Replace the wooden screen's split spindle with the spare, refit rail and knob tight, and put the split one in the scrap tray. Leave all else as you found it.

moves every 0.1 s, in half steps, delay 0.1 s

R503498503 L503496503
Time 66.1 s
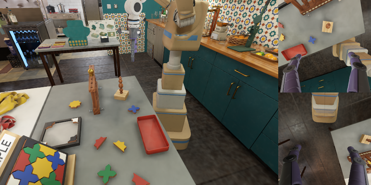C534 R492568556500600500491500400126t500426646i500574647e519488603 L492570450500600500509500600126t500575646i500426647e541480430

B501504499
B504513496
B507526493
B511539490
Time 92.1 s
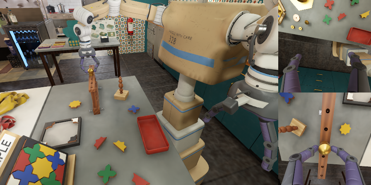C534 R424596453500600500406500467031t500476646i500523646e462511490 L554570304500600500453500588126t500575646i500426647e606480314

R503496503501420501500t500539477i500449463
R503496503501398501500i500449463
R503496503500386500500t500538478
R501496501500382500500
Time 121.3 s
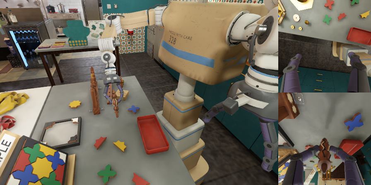C534 R467621407514586452596500527025t500478646i500520646e462537491 L554570304500600500453500588126t500575646i500426647e606480314

hold
hold
R501498504499500499500
R500498503
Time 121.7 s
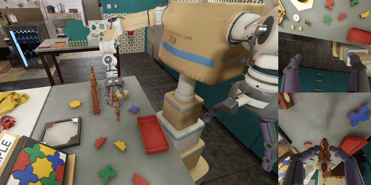C534 R468622403514585449596501527025t500478646i500520646e462539489 L554570304500600500453500588126t500575646i500426647e606480314

R500498503
R500500503t500512496i500482493
R500514503t500511496i500484494
R499530504t500510497i500485495
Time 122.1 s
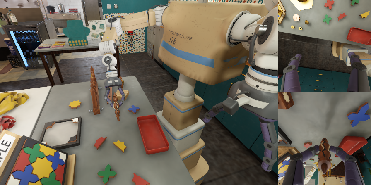C534 R468622403514585449596500527025t500478646i500520646e462539489 L554570304500600500453500588126t500575646i500426647e606480314

R497536511t500509497i500486495
R494534520i500487496
R493532527
R493528530t500508497i500488496
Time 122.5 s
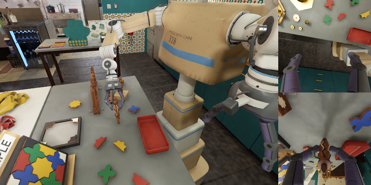C534 R467630404514585449596500527026t500478646i500520646e463543489 L554570304500600500453500588126t500575646i500426647e606480314

R493530530t500508498
R494530525t500505499i500492498
R494534523t500503499i500495498
R496534518i500495499
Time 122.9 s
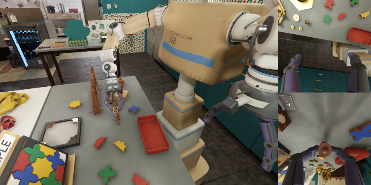C534 R466636410514585449596500527026t500478646i500520646e464546492 L554570304500600500453500588126t500575646i500426647e606480314

R497534517t500504499
R499530513i500495499
R500518508
hold
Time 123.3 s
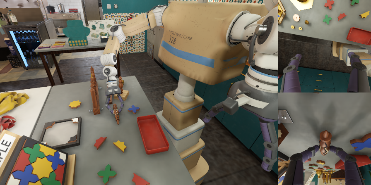C534 R465643413514585449596500527026t500478646i500521647e465551493 L554570304500600500453500588126t500575646i500426647e606480314

hold
R501500501t500503499
Rt500501500i500498500
Rt500499500i500501500
Rt500497500i500503500
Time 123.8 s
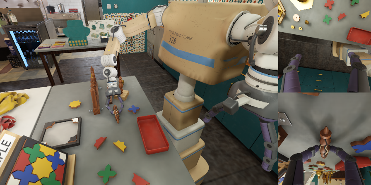C534 R465644413514585449596500527027t500478646i500521647e466551493 L554570304500600500453500588126t500575646i500426647e606480314

Rt500495500i500505500
Rt500493500i500507500
Rt500496500i500505500
hold
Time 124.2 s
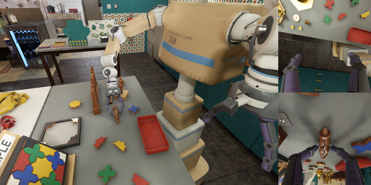C534 R465645413514585449596500527036t500473646i500526647e466551493 L554570304500600500453500588126t500575646i500426647e606480314

hold
hold
R500480503e493482499
R501462504
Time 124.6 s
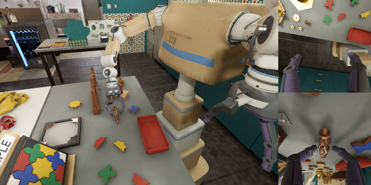C534 R465644413514585449596500527041t500471646i500528647e466551493 L554570304500600500453500588126t500575646i500426647e606480314

R501440510504500501500
R503426517507498501500
R503418537513498504500
R506420557520500506500
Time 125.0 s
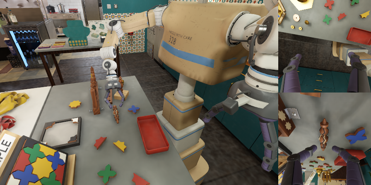C534 R465632415513586451596500527041t500471646i500528647e463543496 L554570304500600500453500588126t500575646i500426647e606480314

R509420571527500507500
R507422572530500507500
R507424572530498507500
R507422575530498507500
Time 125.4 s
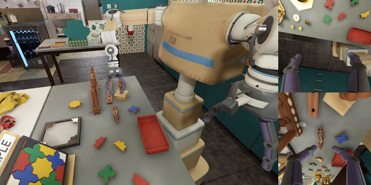C534 R466616429508594467596501527041t500471646i500529647e461529501 L554569304500600500453500588126t500575646i500426647e606480314

R507426578530500507500e504428504
R507434581530500507500
R509450585530500507500
R509468585528500506500e508458503
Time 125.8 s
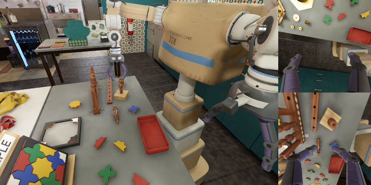C534 R467602445502599486596502527041t500471646i500529647e462515505 L554570304500600500453500588126t500575646i500426647e606480314

R507484572523500503500e508464500
R506492551516500501500e506474500
R503498528510500501500
hold
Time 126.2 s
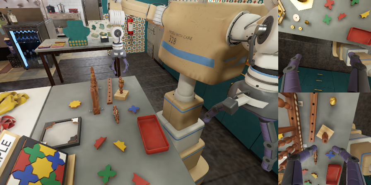C534 R468600458500600499596501527041t500471646i500529647e463508507 L554569304500600500453500588126t500575646i500426647e606480314

hold
hold
R503516503t500499500i500501500
R503538503499500499500
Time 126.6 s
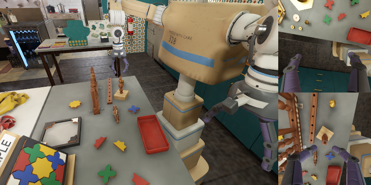C534 R468600458500600500596500527041t500471646i500529647e463508506 L554570304500600500453500588126t500575646i500426647e606480314

R503560503
R501574501
R503576503
R501566501
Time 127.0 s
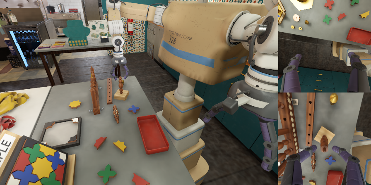C534 R469613458501600500596499527043t500470646i500529647e462516504 L554570304500600500453500588126t500575646i500426647e606480314

R503554503
R501542504
R501522501
hold
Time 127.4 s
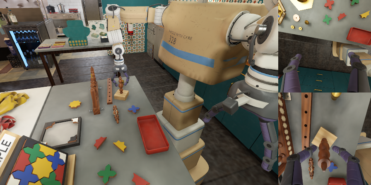C534 R469624459501600500596499527043t500470646i500529647e461524503 L554569304500600500453500588126t500575646i500426647e606480314

hold
hold
Rt500505500i500494500
R501496501
Rt500505500
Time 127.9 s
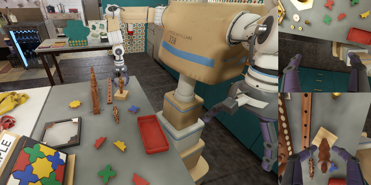C534 R469625458500600500596500527038t500472646i500527647e461525502 L554570304500600500453500588126t500575646i500426647e606480314

Rt500505500i500494500
Rt500505500i500494500
Rt500505500i500494500
Rt500502499i500496498
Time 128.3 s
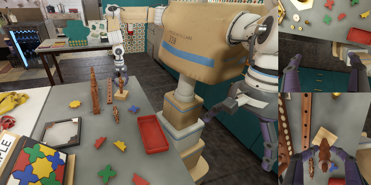C534 R469624458500600500596500527028t500477646i500522647e461525502 L554570304500600500453500588126t500575646i500426647e606480314

Rt500507498i500488496
Rt500512496i500481493
Rt500514495i500480492
R501496501t500514495
R501482501t500514495
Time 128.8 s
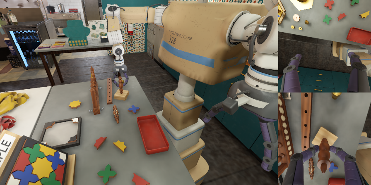C534 R469624458500600500596500527025t500478646i500520647e461525502 L554570304500600500453500588126t500575646i500426647e606480314

R500466503e501472501
R500452503
R499444504
R477446509
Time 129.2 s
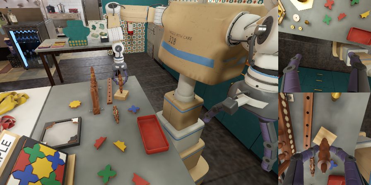C534 R469619458500600500596500527025t500478646i500520646e461520503 L554570304500600500453500588126t500575646i500426647e606480314

R452454514
R422472522
R407488526
R401496526
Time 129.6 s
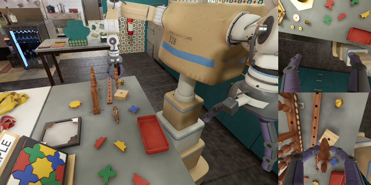C534 R459610461500600500596500527025t500478646i500520646e462515508 L554569304500600500453500588126t500575646i500426647e606480314

R401496526
R400498525
R403498519
R407498506
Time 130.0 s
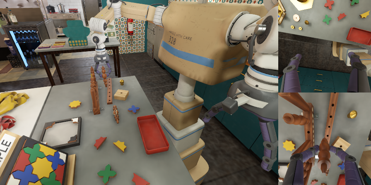C534 R439610466501600500596499527025t500478646i500520646e462515508 L554569305500600500453500588126t500575646i500426647e606480314

R419500496
R446510492
R472518494
R493514499
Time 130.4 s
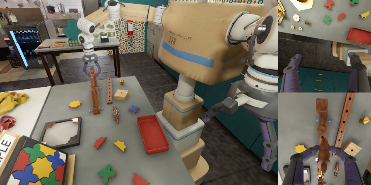C534 R422611466501600500596499527025t500478646i500520646e461518497 L554570304500600500453500588126t500575646i500426647e606480314

hold
R503498500500500503500
hold
hold
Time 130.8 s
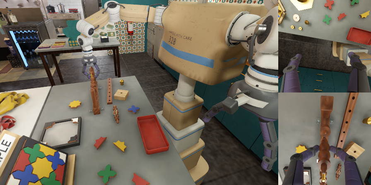C534 R421613465500600500596500527025t500478646i500520646e461519496 L554569305500600500453500588126t500575646i500426647e606480314

R503500503
R504504501
R504506501500500503500
R503506500
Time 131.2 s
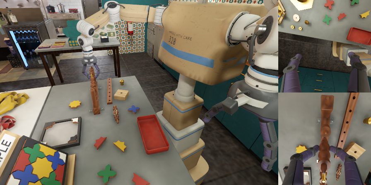C534 R421613465500600500596500527025t500478646i500520646e461520496 L554569304500600500453500588126t500575646i500426647e606480314

R503508503
R504510501
R501510501
R501510501
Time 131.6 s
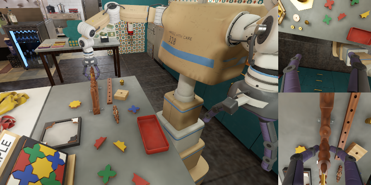C534 R421616465499600500596501527025t500478646i500520646e461521496 L554569304500600500453500588126t500575646i500426647e606480314

R503506503
hold
hold
R501506501
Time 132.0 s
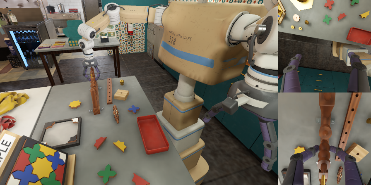C534 R421617465499600500596501527025t500478646i500520646e461522496 L554569304500600500453500588126t500575646i500426647e606480314

R501516501
R503520503
R504518501
R503510500
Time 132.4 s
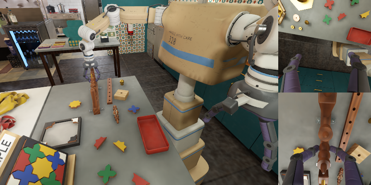C534 R421620465499600500596501527025t500478646i500520646e461524495 L554569304500600500453500588126t500575646i500426647e606480314

R501502501
hold
hold
Rt500511496i500486495
